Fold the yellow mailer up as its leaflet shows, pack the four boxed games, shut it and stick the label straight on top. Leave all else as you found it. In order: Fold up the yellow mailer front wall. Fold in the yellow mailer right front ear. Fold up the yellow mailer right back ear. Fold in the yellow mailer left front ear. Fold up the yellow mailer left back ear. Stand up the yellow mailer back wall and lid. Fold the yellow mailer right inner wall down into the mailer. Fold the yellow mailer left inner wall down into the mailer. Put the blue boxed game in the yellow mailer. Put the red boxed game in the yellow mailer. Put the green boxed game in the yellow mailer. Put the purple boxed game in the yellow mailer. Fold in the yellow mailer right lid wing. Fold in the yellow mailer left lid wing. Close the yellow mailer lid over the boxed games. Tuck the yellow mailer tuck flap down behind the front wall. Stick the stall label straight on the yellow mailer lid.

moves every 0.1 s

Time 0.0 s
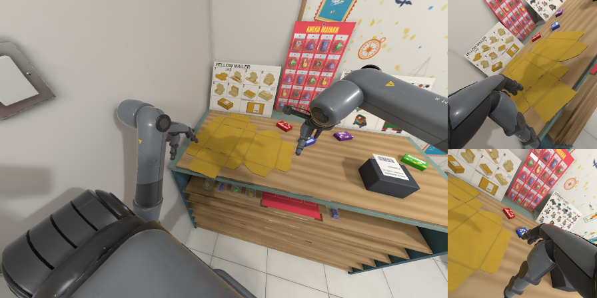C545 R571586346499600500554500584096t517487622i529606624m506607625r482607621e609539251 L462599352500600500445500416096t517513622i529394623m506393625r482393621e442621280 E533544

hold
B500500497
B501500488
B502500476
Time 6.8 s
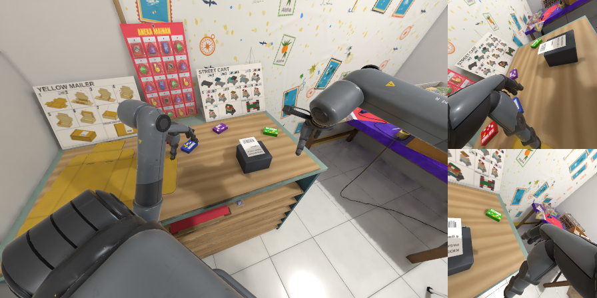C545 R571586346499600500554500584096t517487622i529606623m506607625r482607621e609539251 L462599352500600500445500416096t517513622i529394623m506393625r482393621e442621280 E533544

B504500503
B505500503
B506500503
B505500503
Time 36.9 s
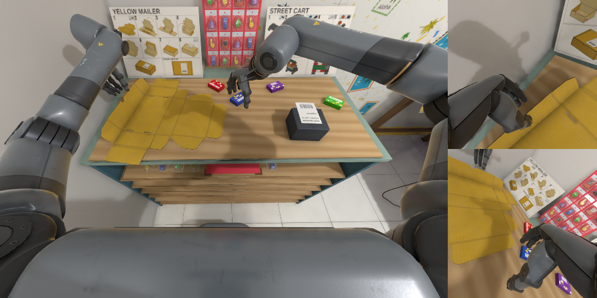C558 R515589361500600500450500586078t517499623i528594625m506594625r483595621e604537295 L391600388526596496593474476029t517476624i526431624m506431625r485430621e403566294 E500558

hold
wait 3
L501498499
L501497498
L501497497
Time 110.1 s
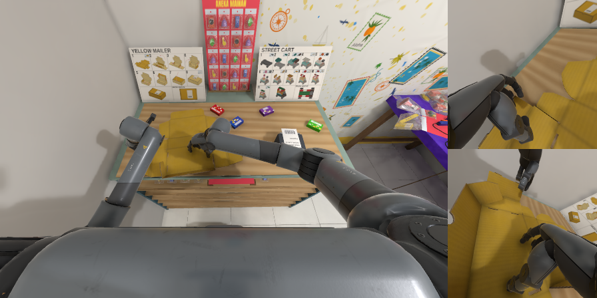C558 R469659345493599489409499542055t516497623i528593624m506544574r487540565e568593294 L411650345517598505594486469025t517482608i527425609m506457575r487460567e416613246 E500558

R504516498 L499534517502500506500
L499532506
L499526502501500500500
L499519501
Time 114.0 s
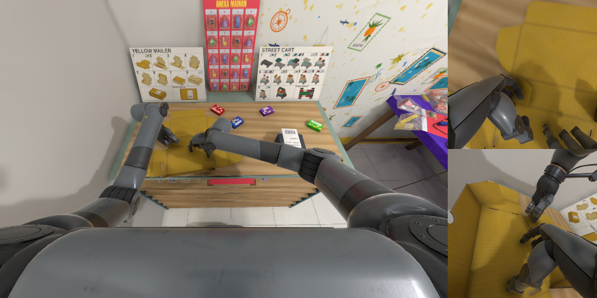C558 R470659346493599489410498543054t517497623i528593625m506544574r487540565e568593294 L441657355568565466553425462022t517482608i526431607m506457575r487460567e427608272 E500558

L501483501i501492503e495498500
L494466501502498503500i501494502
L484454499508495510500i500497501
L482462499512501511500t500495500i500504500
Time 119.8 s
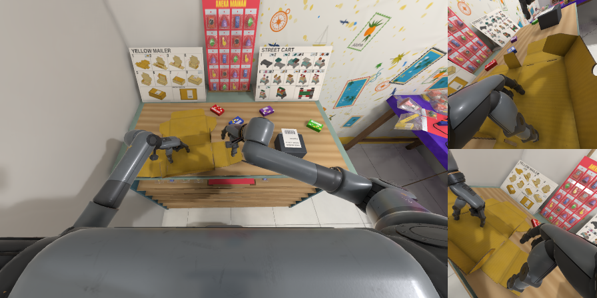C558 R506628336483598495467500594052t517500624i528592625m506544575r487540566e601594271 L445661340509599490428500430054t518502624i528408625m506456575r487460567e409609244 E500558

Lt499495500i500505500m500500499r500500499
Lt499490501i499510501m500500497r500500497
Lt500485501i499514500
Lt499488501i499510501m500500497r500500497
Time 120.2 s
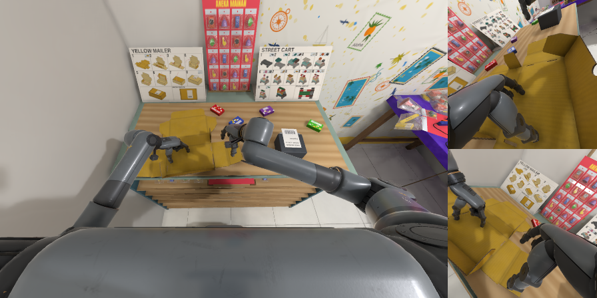C558 R506628336483598495467500594052t517500624i528592625m506544575r487540566e600594271 L445661340509599490428500430054t518503624i528408625m506456573r487460564e409609244 E500558

R495503507500495499500t500504498i499495496 Lt499491501i499507501m500500497r500500497
R489505516502487498500t500505497 Lt500493501i500504501m500500497r500500497
R484508525503478497500t500506495i499494493 Lt500494500i500503500m500500497r500500497
R480511532504472497500t500507497i500497500 Lt500493501i500505500m500500497r500499498
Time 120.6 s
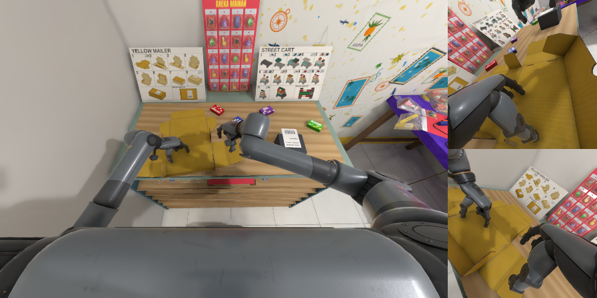C558 R502630341487599495450498586043t517505621i527586620m506544575r487540566e599592277 L445661341509599491428500430054t518502624i528409625m506456569r487460561e409609244 E500558

R478512535505468497500t500513499i499489499m500500498r500500498 Lt499491501i499506500m500500497r500499498
R477513536506467496500t500502497i500499499m500500501r500500501 Lt499492501i499505501
R477514537506467496500t501505500i500494498m500500499r500500499 Lt499493501i500503501
R477515536505466497500t500494498i500505497m500500501r500500501 Lt499495501i500502501m500500501r500500501
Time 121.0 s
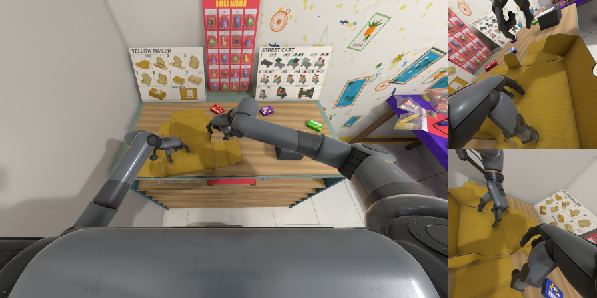C558 R493635356495600499415496553033t517512618i527581619m506544574r487540566e589583293 L445661340509599491428500430054t518503623i528409625m506456566r487459559e409609244 E500558

R478515536505467497500t500501492i500498491 Li500501500m500500502r500500502
R478514537506467497500t500506489i500493490 Lt499494501i500503500m500500503
R479513533506470497500t500509491i499490493 Lt499490501i499506500m500500501
R481510528505474497500t500510496i499491498 Lm500500498r500499498
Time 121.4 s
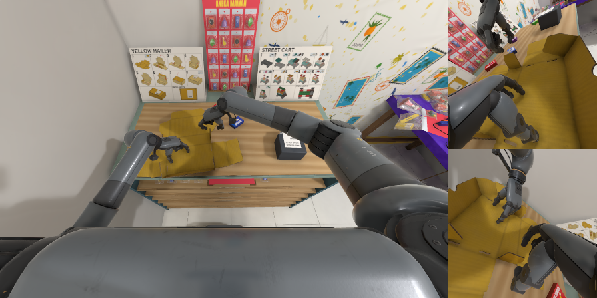C558 R484641370498600506400498507025t517517609i526574609m506544575r487540566e568576305 L445661340509599490428500430054t518503624i528409625m506456569r487459561e409609243 E500558

R487508519503482498500t500504498i499493498 Lt499491501i499505501
R494505510501492499500t501510497i499487495m500500497r500500497 Lt499493501i500504501
Rt500501500i500499500m500500501r500500501 Lt499495500i500503500m500500501r500501500
Rt500501501m500500501r500500501 Lt499493500i500504500r500501501
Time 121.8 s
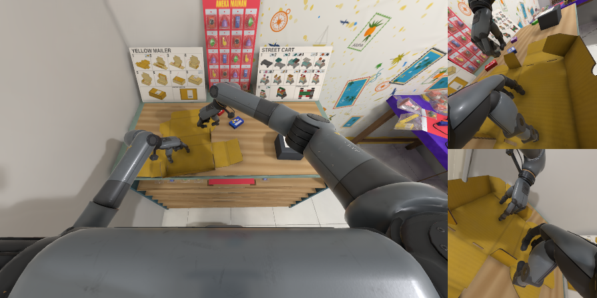C558 R481643374498600508400499490010t518526606i525563606m506544573r487540565e556574307 L445661340509599490428500430054t518502624i528409625m506456566r487458559e409609244 E500558

Lt499490501i499507500m500499500
Lt499491501i499505501r500500499
Lt499493501i500503500m500500499r500500499
Lt499494501m500501501r500500501
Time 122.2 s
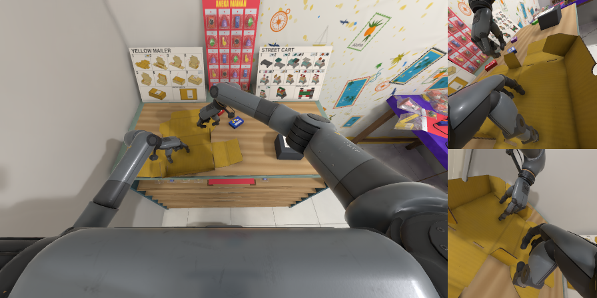C558 R481643374499600508400499491015t517524608i526568609m506544575r487540567e556574307 L445661340509599490428500430054t518502623i528409625m506455567r487459559e409609244 E500558

Lt499495501i500502500m500501502r500500502
Lt499496501i500501501m500500503r500500503
Lm500500503r500501503
R499508502t500501500 L497516497m500500503
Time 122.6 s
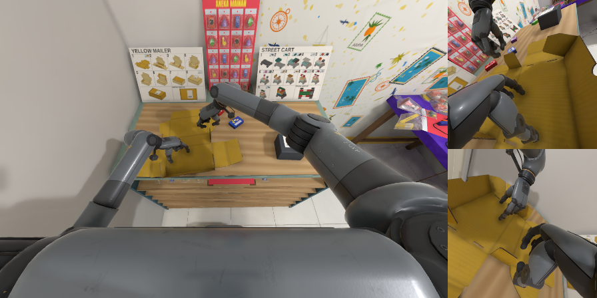C558 R481643374499600508400499491015t517524608i526568609m506544575r487540567e556574307 L445661340509599490428500430054t518502623i528409625m506456569r487459562e409609244 E500558

R499519503t500505499i499496499m500500499r500500499 L498518497t499497500i500499500r500501502
R499527504500499500500t500502500i500498500m500501500r500500499 L498519498t499493501i500503500r500500501
R498528504t500504499i500497499m500500499 Lt499491501i499505500m500500498r500499498
R498523504t501509497i499492497m500500497r500500498 L497519497t499492501i500504500m500500497
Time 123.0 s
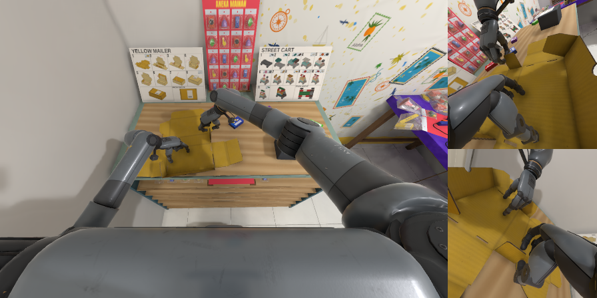C558 R481652375498600509401499490011t517527607i526565608m506544575r487540566e549576306 L445661341509599491428500430054t518503623i528409625m506456571r487459563e409609244 E500558

Rt500499500i500500501m500499500r500500501 Lt499493501i500502500
R499504503t500503499i499495499m500500499r500500499 Lt499494501i500501501m500500499
Rt499496502i500504502m500500502r500500502 Lm500500501r500500501
Rt500502501i500497501r500500501 Lt499495500i500500501m500500502
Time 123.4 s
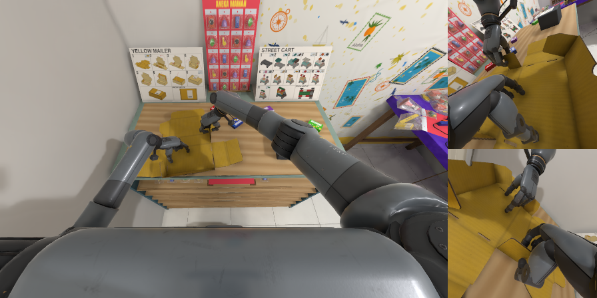C558 R481655375498600509401499490005t518531606i525561607m506544573r487540566e546577305 L445661341509599491428500430054t518503623i528409625m506456569r487459561e409609244 E500558

Rt500502501i500497501 Lr500501502
Lt499492501i500503500
Rt500504500i500495500 Lm500500499r500500499
Rt500504500i500496500 Lt499493501i500503500
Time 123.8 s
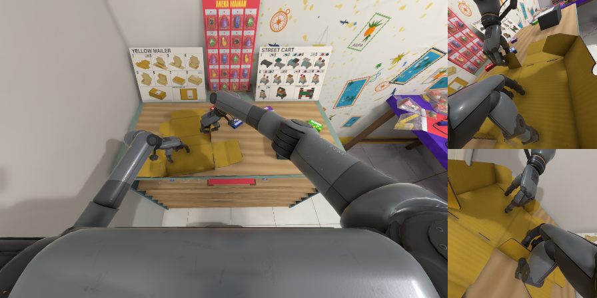C558 R481655375498600509401499490002t518532607i525558608m506544575r487540567e546577305 L445661341510599491428500430054t518503623i528409625m506456570r487460563e409609244 E500558

Ri500496500 Lt499494501i500502500
Rt500503500i500495500 Lt499495501i500501500
Rt500503500i500495500 Lm500500501r500500501
Rt500501500i500500501 Lt499496501i500500501m500500502r500500502
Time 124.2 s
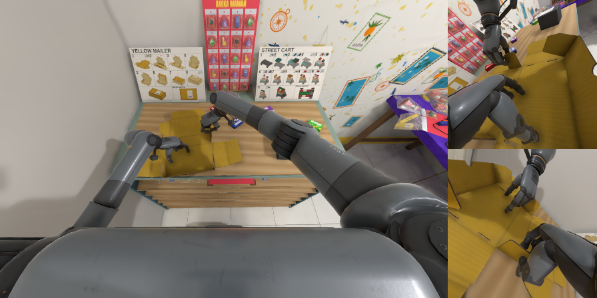C558 R481655375498600509401499490000t518536608i524553609m506544575r487540567e546577305 L445661341509599491428500430054t518503623i528409625m506456569r487459561e409609244 E500558

Rt501507496i500494496m500500499r500500499 Li500499500
Rt502514491i499488490m500500497r500500497 Lm500500502r500500502
Rt504520488i499482485 Lt499495501i500501500
Rt503518489m500500497r500500497
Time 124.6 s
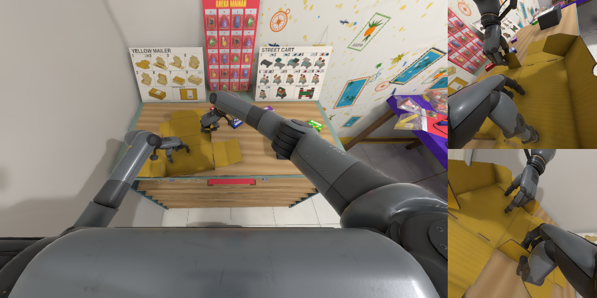C558 R481655375498600509400499490000t517538606i524553609m506544572r487540564e546577305 L445661341509599491428500430054t518503623i528409625m506456572r487459564e409609244 E500558

Rt503519489i498481486m500500497r500500497 Lm500500499r500500499
R501500502503500499500m500500497r500500497 Li500500501
R500496495507500500500m500500497r500500497 Lt499496500m500499500
R501494488510499501500m500500497r500500497e551506498 Lm500500501r500500501
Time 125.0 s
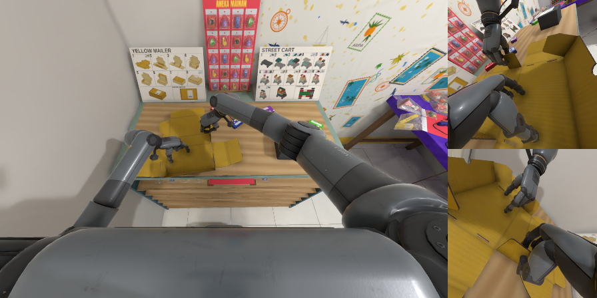C558 R481653374498599514400499491000t517539607i524553609m506544569r487540561e555579305 L445661341510599491428500430054t518502624i528409626m506456571r487459563e409609244 E500558

R501494482513499502500 L497519497499500500500t499492501i500504500r500501500
R502496475515499502500i499480484m500500497r500501498 Lt499487501i499508500m500500497r500500498
R502499470517498502500 Lm500500497
R502503467518498502500 Lt500489501i500505500m500500497r500500497
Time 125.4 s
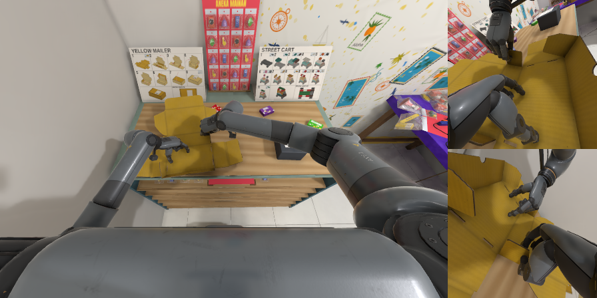C558 R482649366495593537400498491000t515539606i524553610m506544565r487541558e575581300 L445661340510599491428501431054t518503623i528410625m506456570r487459562e409609244 E500558

R501507473513498502500t506517490i499480483m500501498r500501499 Lt500491501i500504500m500500497r500500497
R499508485505498501500 Lt499493501i500502500r500499498
Li500501500m500500499r500499500
R496507499499499499500 Lt500494501m500500502r500500502
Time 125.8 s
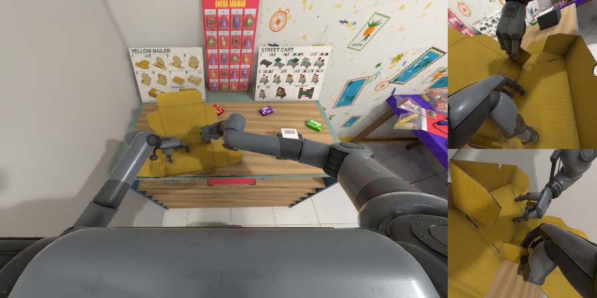C558 R482648360492587549401496490000t516539606i524553610m506545564r487542557e582586294 L445661341509599491428500430055t517504623i528410625m506456567r487459559e408609244 E500558

Lt500495501i500500501m500500503r500501503
Lm500500503
Li500499501m500500503r500500502
R499509493503499499500 Li500499500r500500502
